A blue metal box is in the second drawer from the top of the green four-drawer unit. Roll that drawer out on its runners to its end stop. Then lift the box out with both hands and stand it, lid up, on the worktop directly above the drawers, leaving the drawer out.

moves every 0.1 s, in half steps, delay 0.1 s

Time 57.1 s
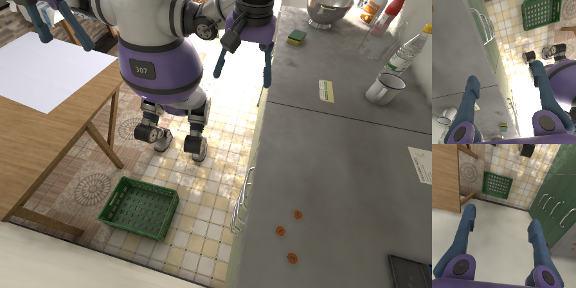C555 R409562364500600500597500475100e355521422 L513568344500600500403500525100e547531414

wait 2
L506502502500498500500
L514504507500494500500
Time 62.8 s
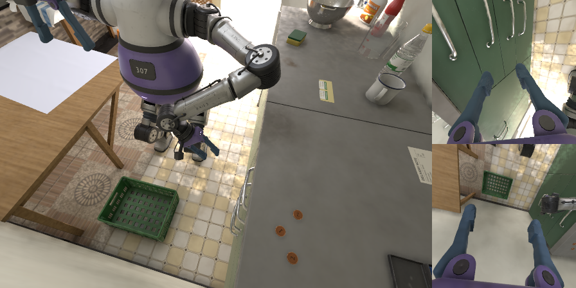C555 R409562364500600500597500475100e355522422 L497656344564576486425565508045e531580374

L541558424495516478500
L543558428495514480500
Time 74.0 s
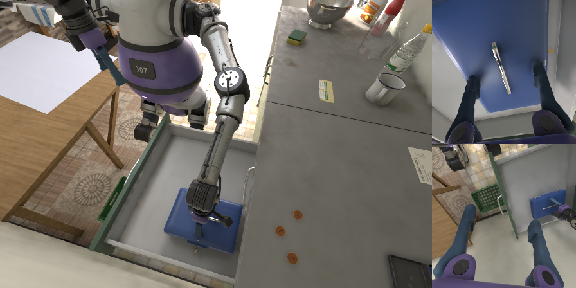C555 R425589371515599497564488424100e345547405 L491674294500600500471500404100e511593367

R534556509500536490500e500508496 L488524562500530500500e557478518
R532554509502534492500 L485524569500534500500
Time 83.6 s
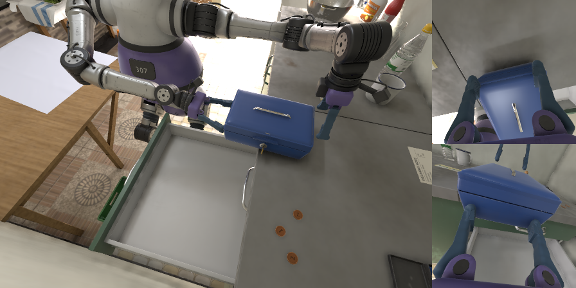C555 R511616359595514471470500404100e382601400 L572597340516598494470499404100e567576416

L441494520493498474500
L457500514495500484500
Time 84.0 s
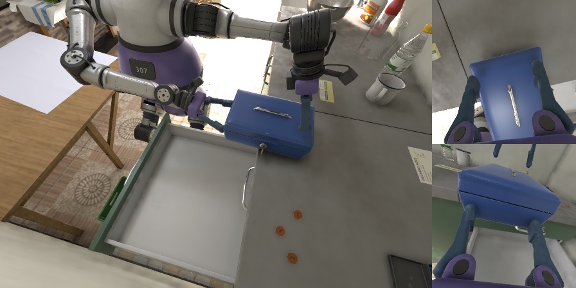C555 R511616359595514471470500404100e382601400 L560595344534593489471499404100e568577418

L466504511499498486500e498482504
L465512513497500486500e500492504
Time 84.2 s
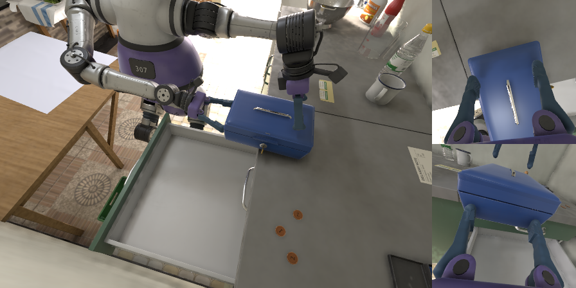C555 R511616359595514471470500404100e382601400 L556595345540591488472500404100e568575418

L470524511496500488500
L484532505498500494500
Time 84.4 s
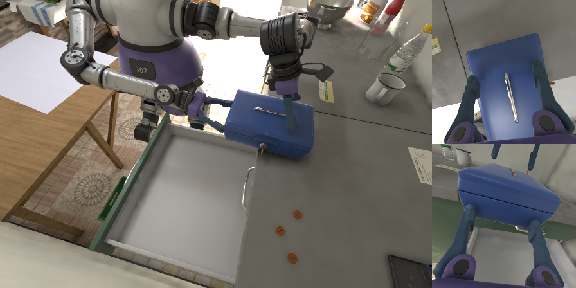C555 R511616359595514471470500404100e382601400 L552597346545588486472500404100e568575418

L498536500
L514524495
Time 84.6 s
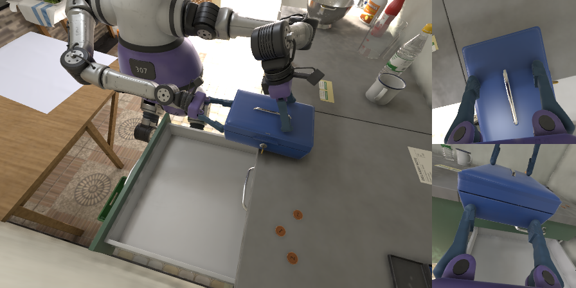C555 R511615359595514471470500404100e382601400 L552599347546588486471500404100e568576418

R500502498 L531524487
R492504498 L551524478
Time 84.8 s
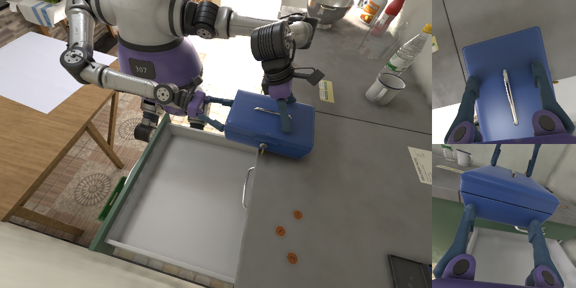C555 R510615359595514471470500405100e382601400 L554599346546588486471500404100e568576419

R480500501 L561524476
R466500505 L565524474
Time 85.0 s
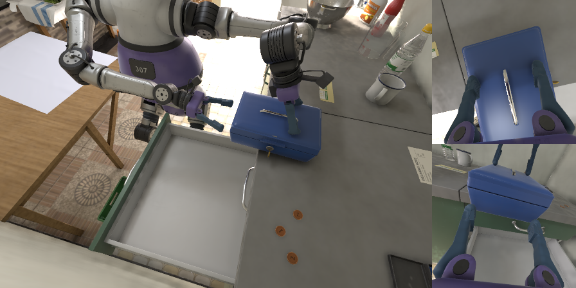C555 R509615360595514471470500405100e381602400 L558599344545588486471500404100e568576419

R458500506 L565524474
R446498506 L567524475
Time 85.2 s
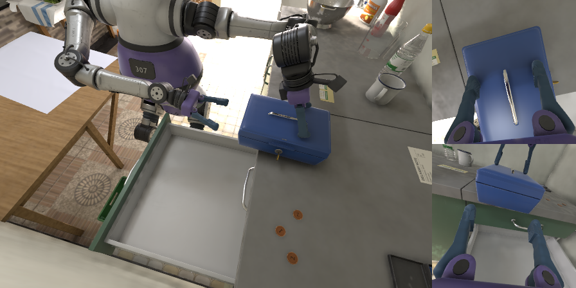C555 R503615361595514470470500405100e374605399 L565599341545588486471500404100e568577419

R438496510 L567524475
R436496510 L567524475
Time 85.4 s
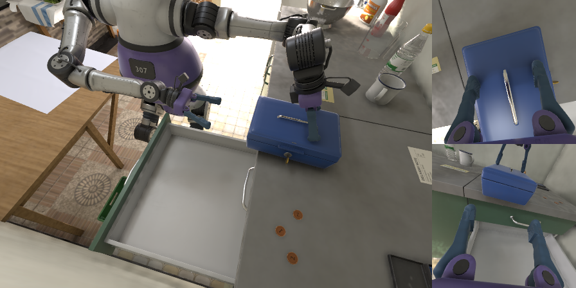C555 R495614362594514470470500405100e366606399 L571599338545588486471500404100e568576418

R438498510 L567524475
R444498508 L567524475
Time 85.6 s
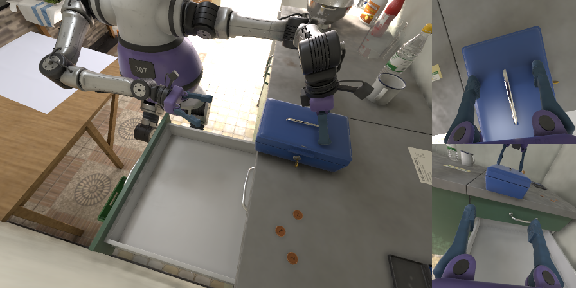C555 R488614363594514470470500405100e358607399 L578599335545588486471500404100e567575418

R452498506 L565522476
R464500505 L557522480
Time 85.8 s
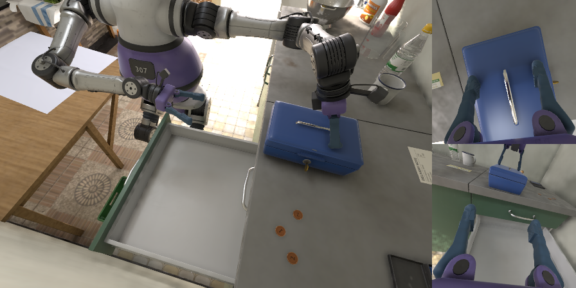C555 R483613364595514470470500405100e355608400 L582599333545588486471500404100e567575417

R476500503 L547522484
R490500500 L530522491
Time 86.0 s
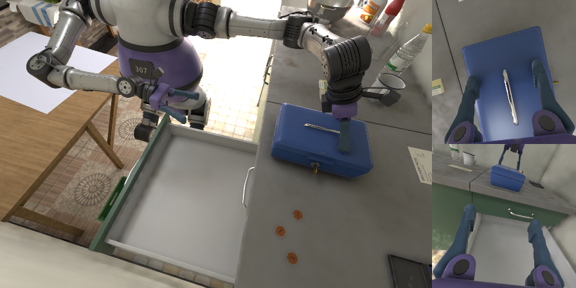C555 R479613365595514470470500405100e351608400 L587599331545588486471500404100e567574416

R500502498
hold
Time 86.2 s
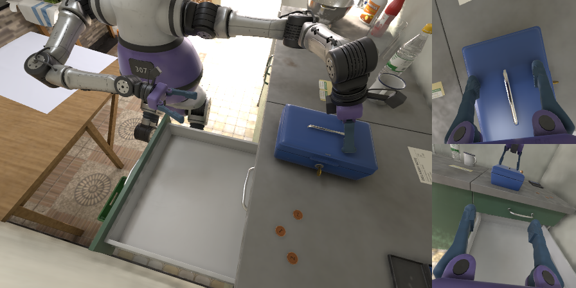C555 R478613365595514471470500404100e349607401 L588599331545588486471500404100e566573415

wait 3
R504502496
R506504494
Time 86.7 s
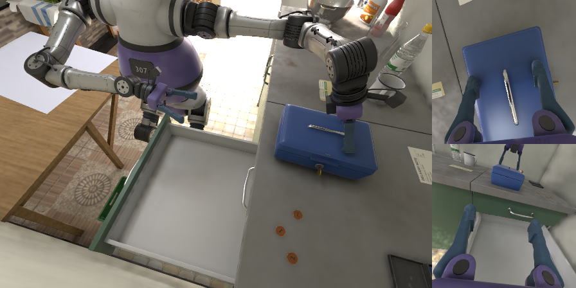C555 R478613365595514471470500405100e349607401 L588599331545588486471500404100e566573415

hold
hold
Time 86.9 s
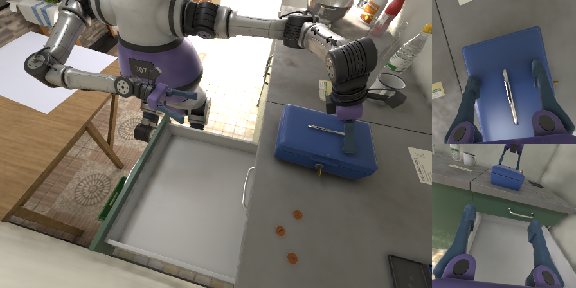C555 R479613365595514471470500405100e349607400 L588599331545588486471500404100e566573415

L512502498498500496500
L510480500496500490500
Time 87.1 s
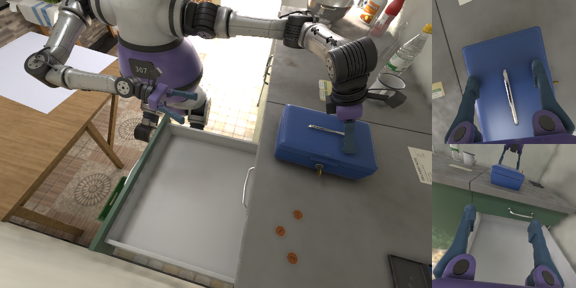C555 R479613365595514471470500405100e349607400 L589599331546588486471500404100e566573415

L494444502493500482500
L474414507491500478500
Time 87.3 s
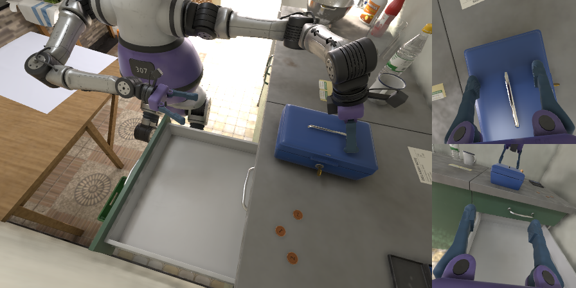C555 R479614364595514471470500405100e349607400 L590596331550585485471500404100e566573416

L462412511493500476500
L458426510493500476500
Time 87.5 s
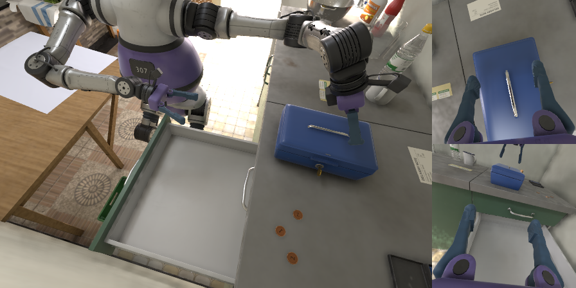C555 R479613364595514471470500404100e349607400 L587588332556581482471499404100e566572415

L464442509495502480500
L472456507497500486500
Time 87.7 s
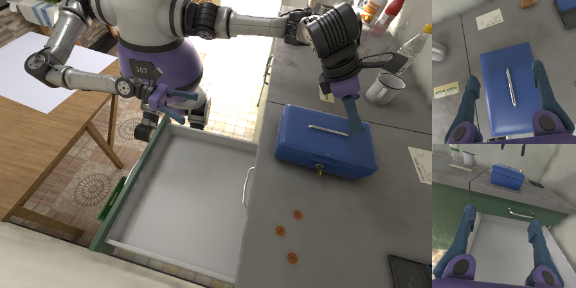C555 R479613364595514471470500404100e349607400 L581578333565574479470499404100e566570415

L486478503
hold
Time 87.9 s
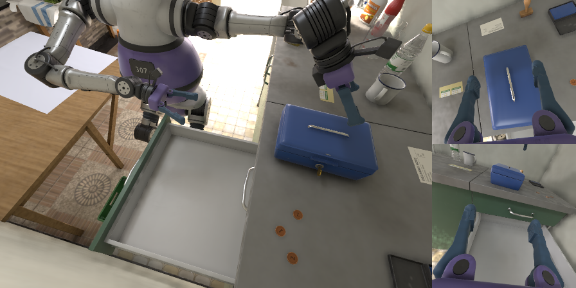C555 R479613364595514471470500404100e349607400 L579575334567571479470499404100e565569414

hold
hold
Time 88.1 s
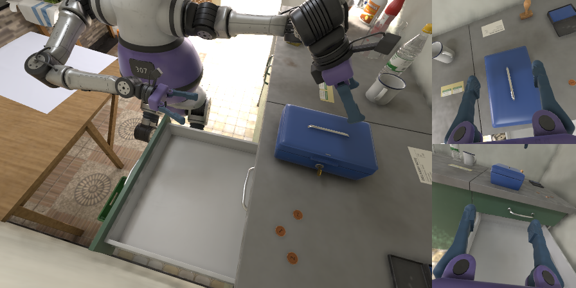C555 R479613364595514471470500405100e349607400 L579574334568571479471500404100e565569414

hold
hold
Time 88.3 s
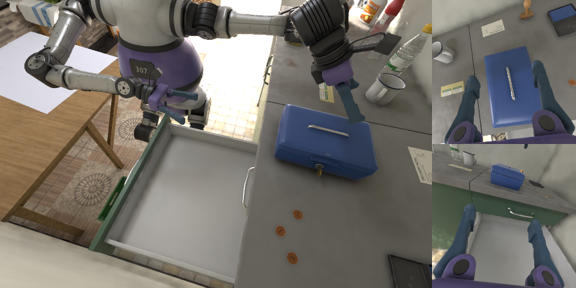C555 R479613364595514471470500405100e349607400 L579574334568571479471500404100e565569414

L500500500
hold
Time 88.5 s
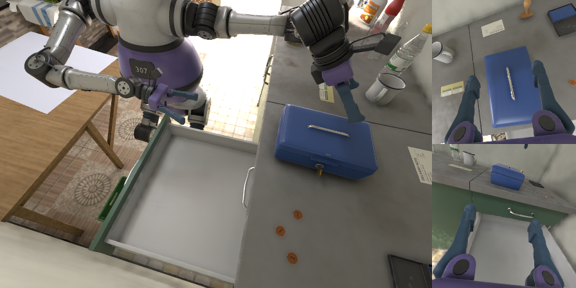C555 R479613364595514471470500405100e349607400 L579574334568571479471500404100e565569414

hold
hold
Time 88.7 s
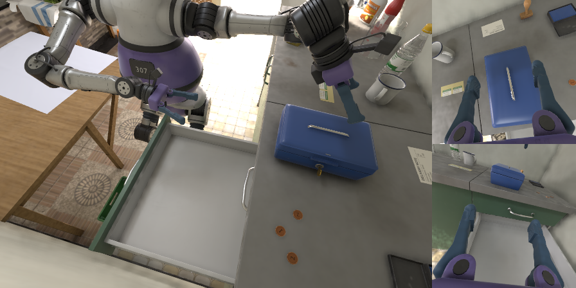C555 R479614364595514471470500405100e349607400 L579574334568571479471500404100e565569414

hold
hold
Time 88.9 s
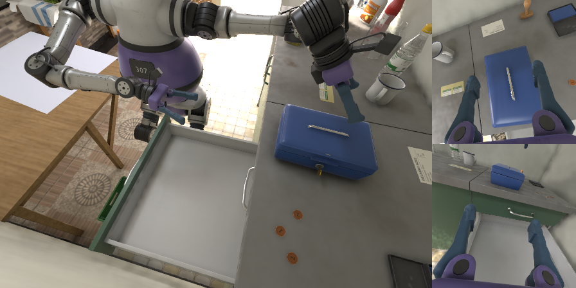C555 R479614364595514471470500405100e349607400 L579574334568571479471500404100e565569414

done
